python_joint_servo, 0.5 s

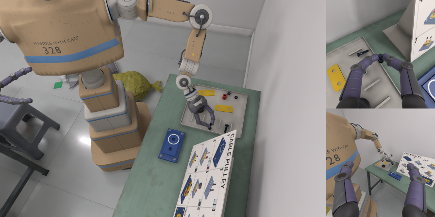R joints 37 46 -10 122 -62 39 160, 301 -115 441, -13 99 -7, 99 13 0, 126, tips 0 -74 146, 0 74 147. L joints 70 73 -123 105 7 -52 -154, 423 530 84, 67 37 -65, 48 -88 0, 4, tips 0 11 146, 0 -10 146. Torso joints 539. Base. Camera 863 291 993, -54 4 -84, 20 98 -8
right.servo_j([0.648, 0.805, -0.174, 2.126, -1.087, 0.683, 2.788])
right.gripper.move(0.126)
right.move_thumb(0.000, -0.074, 0.146)
right.move_index(0.000, 0.074, 0.147)
left.servo_j([1.222, 1.266, -2.149, 1.830, 0.128, -0.910, -2.692])
left.gripper.move(0.004)
left.move_thumb(0.000, 0.011, 0.146)
left.move_index(0.000, -0.010, 0.146)
torso.move(0.539)
base.move(0.000, 0.000, 0.000)

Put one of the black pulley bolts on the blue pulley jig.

right.servo_j([0.646, 0.805, -0.173, 2.127, -1.087, 0.683, 2.789])
left.servo_j([1.070, 1.031, -1.890, 1.970, -0.169, -1.301, -2.468])
left.gripper.move(0.000)
left.move_thumb(0.000, -0.004, 0.139)
left.move_index(0.000, 0.012, 0.135)
